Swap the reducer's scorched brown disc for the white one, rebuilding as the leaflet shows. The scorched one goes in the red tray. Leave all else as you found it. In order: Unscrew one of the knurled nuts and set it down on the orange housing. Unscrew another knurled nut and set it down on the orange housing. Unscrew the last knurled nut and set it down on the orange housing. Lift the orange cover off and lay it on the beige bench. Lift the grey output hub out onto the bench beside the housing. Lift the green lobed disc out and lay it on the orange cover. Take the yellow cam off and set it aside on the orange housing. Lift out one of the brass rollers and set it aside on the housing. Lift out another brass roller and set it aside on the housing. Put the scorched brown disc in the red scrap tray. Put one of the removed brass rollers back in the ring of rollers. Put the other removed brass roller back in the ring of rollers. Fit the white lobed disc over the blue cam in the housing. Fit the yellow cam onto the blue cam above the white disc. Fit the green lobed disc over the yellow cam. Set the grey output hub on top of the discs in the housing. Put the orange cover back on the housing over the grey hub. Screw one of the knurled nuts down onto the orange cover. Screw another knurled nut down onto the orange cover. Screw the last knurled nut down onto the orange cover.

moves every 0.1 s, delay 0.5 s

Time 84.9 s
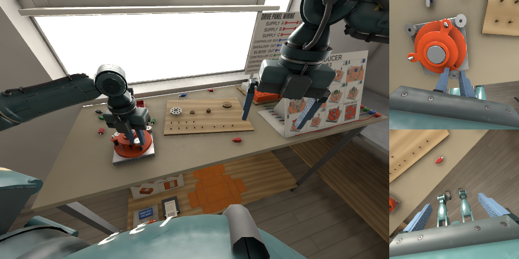C543 R546557314500600499596500473110e607511270 L455590330501600501600499508024e387547297

L500500500500449499500
L500500500500449499500
L500500500500448499500
L500500500500448500500
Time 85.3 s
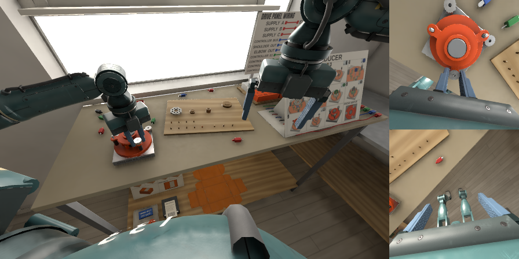C543 R546556314500600499596500473110e607511270 L455590330500600501565499576024e387546298

L500500500500449500500e498498499
L500500500500449499500
L500500500500448499500
L500500500500448500500
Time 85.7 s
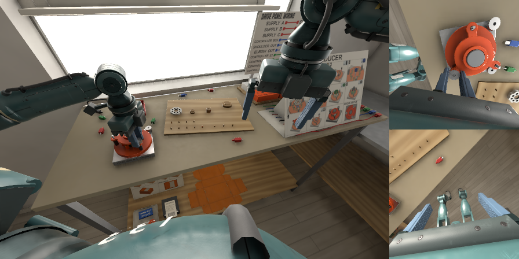C543 R546556314500600499596500473110e607511270 L455590330501600501493499600024e387546297

L500500500499449500500
L500500499499449499500e499498499
L500500499500448499500
L500500499500448499500
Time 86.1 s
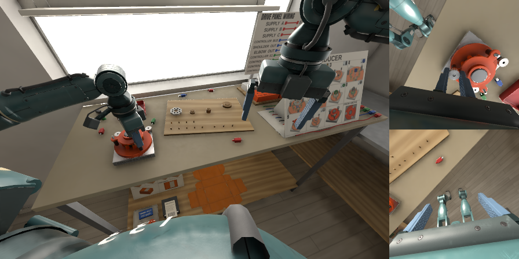C543 R546557314500600499596500473110e607512270 L455590330501600501425500566024e387546297

L500500500500449499500
L500500500500449499500
L500500500500448499500
L500500500500448499500e499497499
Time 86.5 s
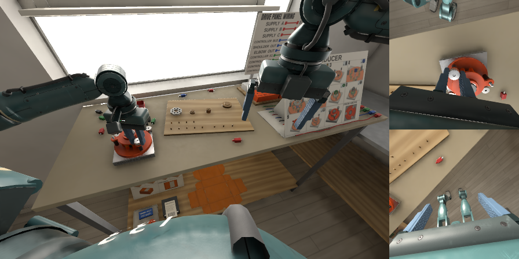C543 R546557314500600499596500473110e607512270 L455591330501600501400501495024e387546297

L500500500500449499500
L500500500500449499500
L500500500500452500510
L500500500500471500508
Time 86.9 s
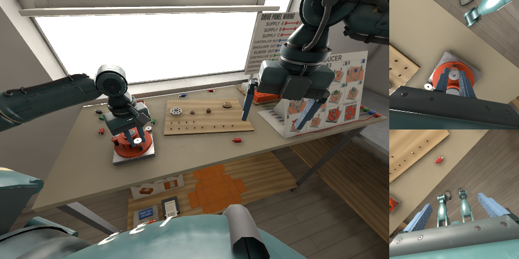C543 R546557314500600499596500473110e607512270 L455591330501600501432501427024e387547297

L500500500500494500500
L500500500500521500500
L500500500500542500500
L500500500500550500500
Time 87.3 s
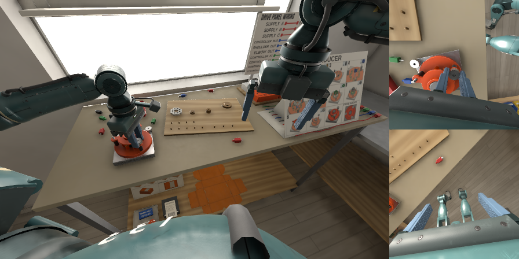C543 R546557314500600499596500473110e607512270 L455591330501600501501501400029e387546297

L500500500500551500500e498497499
L500500500500551500500
L500500500501551500500
L500500500500552501500
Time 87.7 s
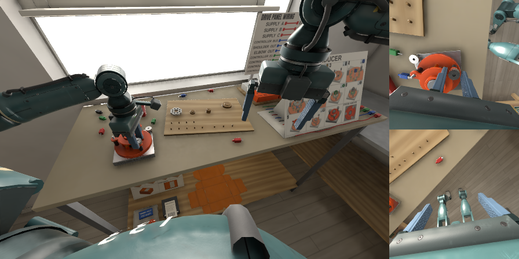C543 R546557314500600499596500473110e607512270 L455591330501600501477501403032e387547297

L500500500500552501500
L501500500500551500500
L500500500500551500500
L500500500500551500500
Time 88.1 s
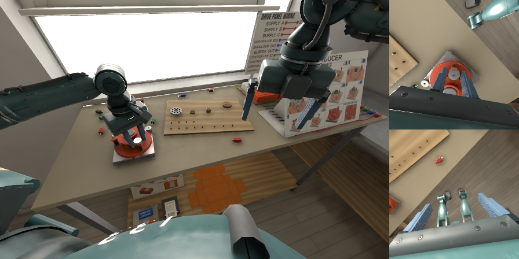C543 R546557314500600499596500473110e607511270 L455590330502600501416502446032e387546297

L500500500501552500500e499497499
L500500500501552501500
L500500500500551501500
L500500500500551501500
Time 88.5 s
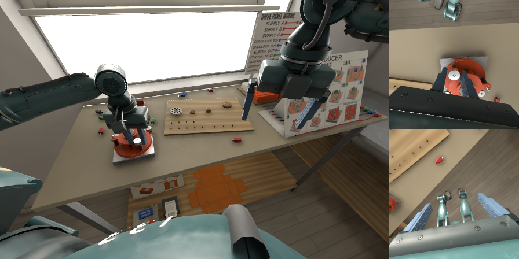C543 R546557314500600499596500473110e607511270 L455590330501600501402501520032e387546297

L500500500500551500500
L500500500500552500500
L500500500500552500500
L500500500501551500500e501498500
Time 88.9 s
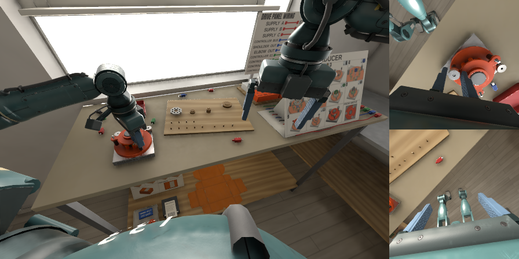C543 R546557314500600499596500473110e607511270 L455590330501600501445500583032e387546297

L500500500501551501500
L500500500501552501500
L500500500500551500500
L500500500500551500500
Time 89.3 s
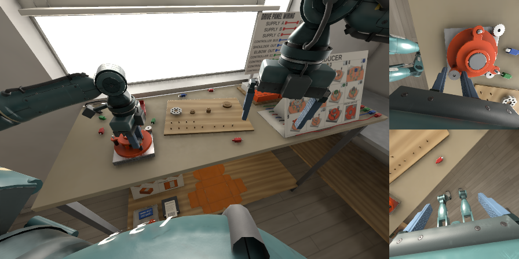C543 R546557314500600499596500473110e607511270 L455590330501600501519499598032e387546297

L500500500500551500500e500498500
L500500500500552501500
L500500500501551501500
L500501500500552500500
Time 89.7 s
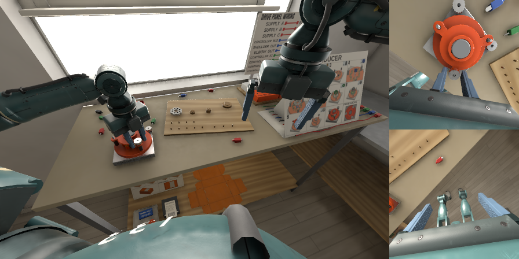C543 R546557314500600499596500473110e607512270 L455590330501600501582498557032e387547297

L500500500500548500488
L500500500500531500500
L500500500500512500500
L500500500500503500500
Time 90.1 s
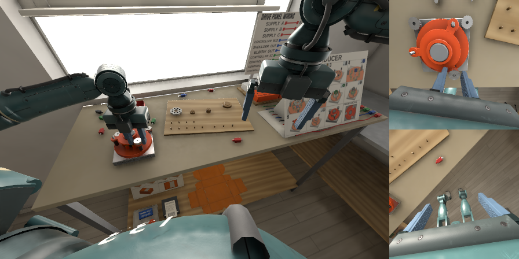C543 R546557314500600499596500473110e607512270 L455590330501600501599499484032e387546297

hold
L500500500500500500494
hold
hold
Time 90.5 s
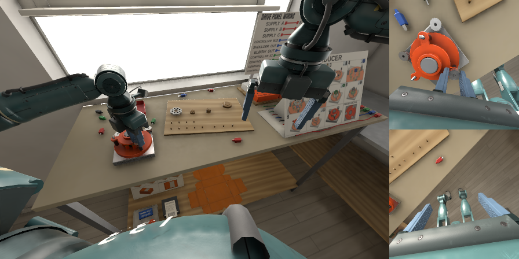C543 R546557314500600499596500473110e607512270 L455590330501600501580500440024e387547297

hold
L500500500500478500500
L500500500500456500500e501497501
L500500500500448499500
L500500500500448499500
L500500500500448500500
L500500500499448500500
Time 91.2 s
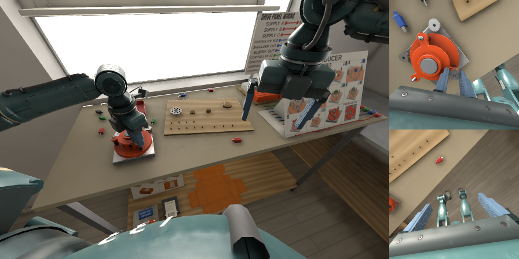C543 R546557314500600499596500473110e607512270 L455590330501600501587500450024e387547297

L500500500499448499500
L500500500500449499500e499497499
L500500500500449500500
L500500500500448500500
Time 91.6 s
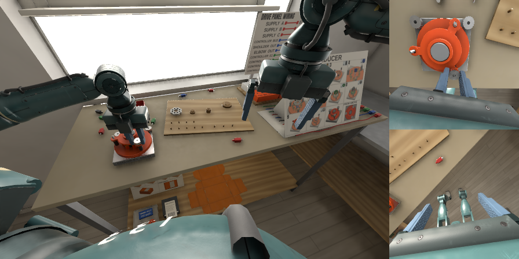C543 R546557314500600499596500473110e607512270 L455590330501600501597499525024e387546297

L500500500500448499500
L500500500500448499500
L500500500500448500500
L500500500500448500500
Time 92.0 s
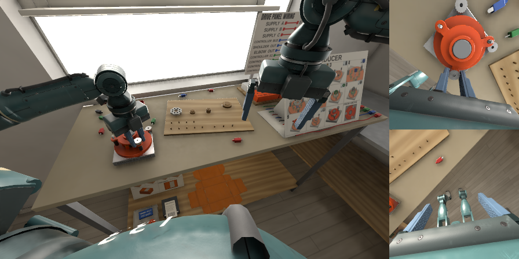C543 R546557314500600499596500473110e607512270 L455590330501600501551499586024e387546297

L500500500500448499500e499497499
L500500500500448499500
L500500500499449500500
L500500499499449500500
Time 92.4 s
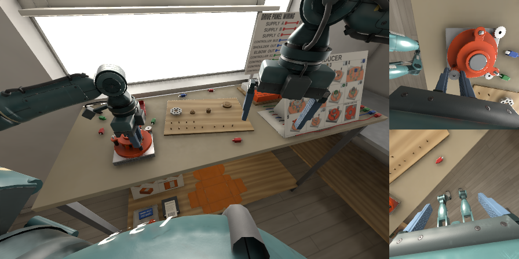C543 R546557314500600499596500473110e607512270 L455590330501600501476499597024e387546297

L500500499500448499500
L500500500500448499500
L500500500500448499500
L500500500500448500500e499497500
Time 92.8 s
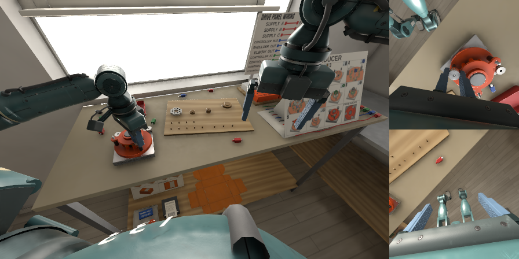C543 R546557314500600499596500473110e607512270 L455590330501600501415500552024e387546297

L500500500500448500500
L500500500500448499500
L500500500500449499500
L500500500500449499500
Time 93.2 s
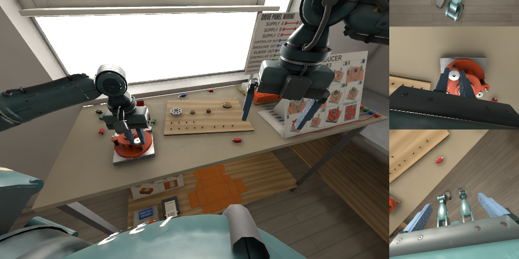C543 R546557314500600499596500473110e607512270 L455590330501600501403501477023e387547297

L500500500500448499500
L500500500500452499510
L500500500500470500509
L500500500500494500500
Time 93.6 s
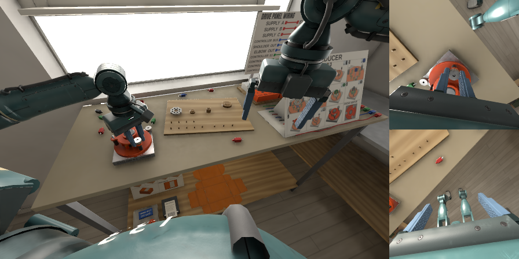C543 R546556314500600499596500473110e607511270 L455590330501600501447501415023e387546297

L500500500500521500500e500496500
L500500500500541500500
L500500500500550500500
L500500500500552500500
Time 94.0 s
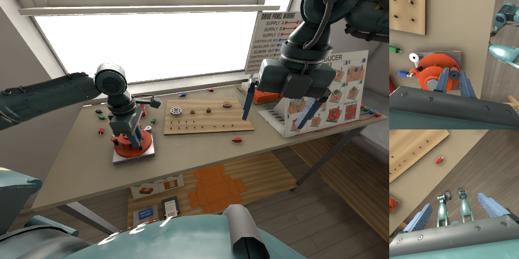C543 R546556314500600499596500473110e607511270 L455590330501600501508501400032e387546298

L500500500500552500500
L500500500500552500500
L500500500500551500500
L500500500500551501500
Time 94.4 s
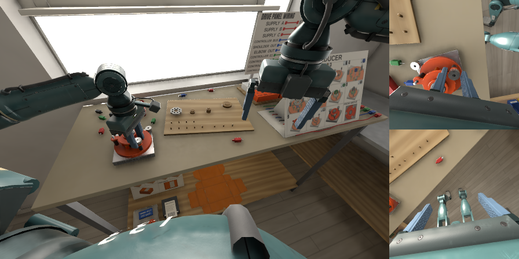C543 R546556314500600499596500473110e607511270 L455590330501600501459501409032e387546297

L500500500501551501500e501497501
L500500500500552500500
L500500500500552500500
L500500500500551500500
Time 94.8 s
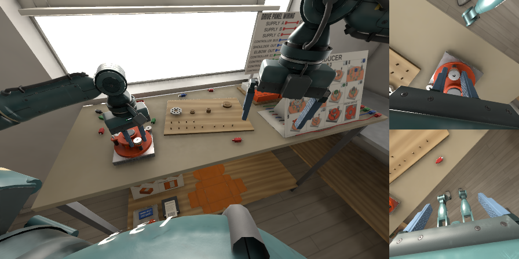C543 R546557314500600499596500473110e607511270 L455590330501600501407502463032e387546297

L500500500500552500500
L500500500500552501500
L500500500501551501500
L500500500501551500500e498497498
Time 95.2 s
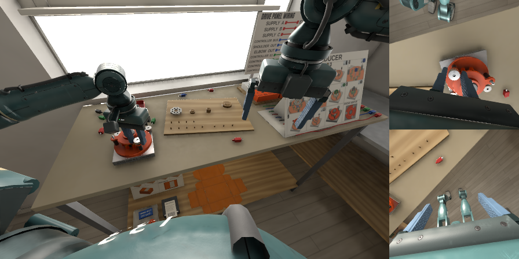C543 R546556314500600499596500473110e607511270 L455590330501600501408501539032e387546297

L499500500500551500500
L500500500500552501500
L500501500500552501500
L500500500500551500500
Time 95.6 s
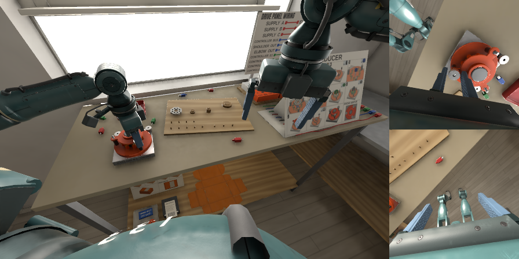C543 R546556314500600499596500473110e607511270 L455590330501600501462499592032e387546297

L500499500500551500500
L500500500501552500500
L500500500501552500500
L500500500500551501500e500496501
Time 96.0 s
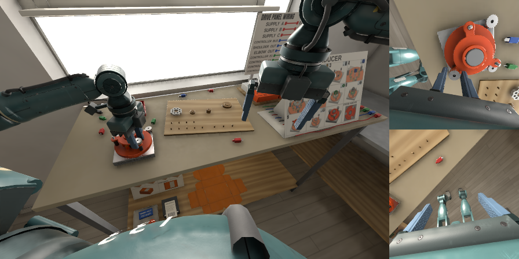C543 R546557314500600499596500473110e607512270 L455591330501600501537499593032e387546297

L500500500500551501500
L500500500500551500500
L500500500500551500500
L500500500500548500488
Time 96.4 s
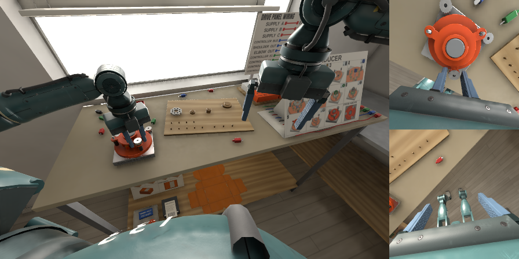C543 R546557314500600499596500473110e607512270 L455590330502600501592498540032e387547297

L500500500500531500500
L500500500500513500500
hold
hold
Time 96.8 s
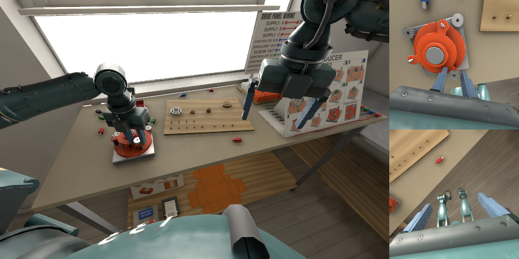C543 R546556314500600499596500473110e607511270 L455590330501600501594499465032e387546297

L500500500500478500494
L500500500500456500500
L500500500500448500500
L500500500500448500500e501497501
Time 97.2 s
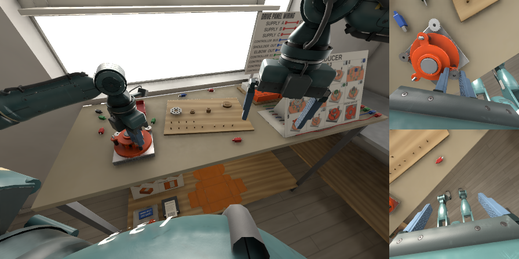C543 R546556314500600499596500473110e607511270 L455590330501600501579499439024e387546297

L500500500500449499500
L500500500500449499500
L500500500500448499500
L500500500500448500500
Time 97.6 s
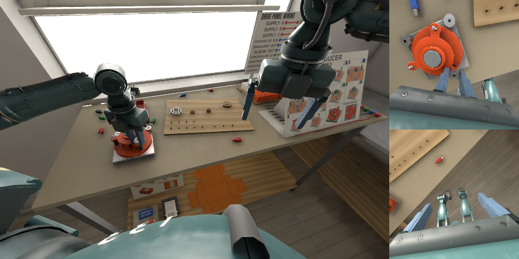C543 R546556314500600499596500473110e607511270 L455590330501600501599499487024e387546297

L500500500500448500500
L500500500500448499500
L500500500500448499500e499497499
L500500500500448500500
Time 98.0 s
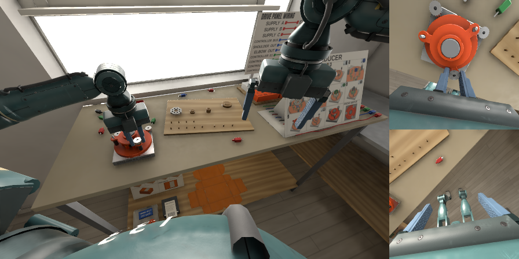C543 R546556314500600499596500473110e607511270 L455590330501600501580498560024e387546297

L500500500500448500500
L500500500500448499500
L500500500500448499500
L500500500499448499500
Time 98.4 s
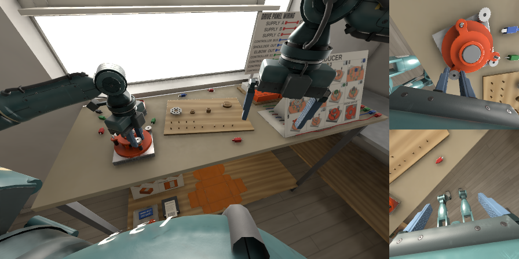C543 R546557314500600499596500473110e607511270 L455590330501600501515499599024e387546297

L500500500499448499500
L500500500500448499500e499498499
L500500500500448500500
L500500499499448499500
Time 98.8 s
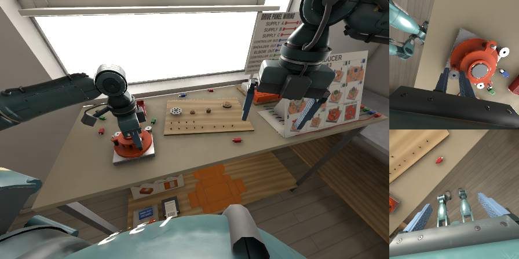C543 R546557314500600499596500473110e607512270 L455590330501600502441499580024e387546297

L500500499500448499500
L500500500500448499500
L500500500500448499500e500496500
L500500500500448499500
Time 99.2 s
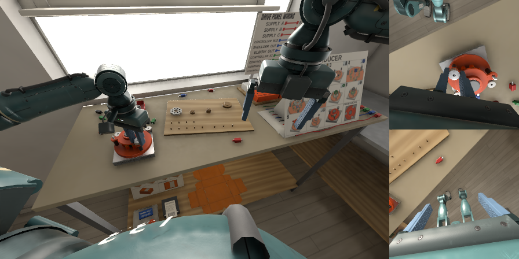C543 R546557314500600499596500473110e607512270 L455590330501600501401501516024e387546297

L500500500500448499500
L500500500500449499500
L500500500500448500500
L500500500500452500510
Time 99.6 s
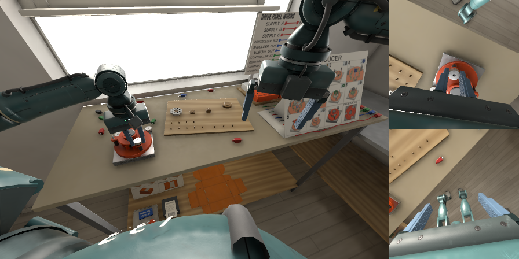C543 R546557314500600499596500473110e607512270 L455590330501600501419501442024e387546297

L500500500500471500508
L500500500500494500500
L500500500500521500500
L500500500500542500500
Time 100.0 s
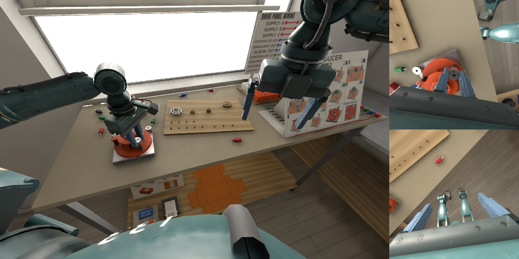C543 R546556314500600499596500473110e607511270 L455590330501600501483501401024e387546297

L500500500500550500500
L500500500500551500500e500497500
L500500500500551500500
L500500500500552500500
